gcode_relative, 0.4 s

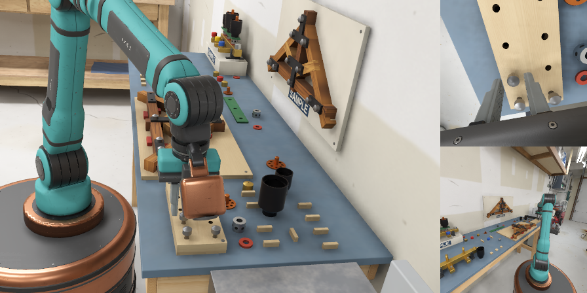R 222 -672 60, 0 1 -100, 98 -22 0, 30. Base. Camera -62 -1352 560, 41 80 -44, 91 -40 10

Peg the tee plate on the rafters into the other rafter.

G91 G1 X-0.4 Y0.5 Z-4.7
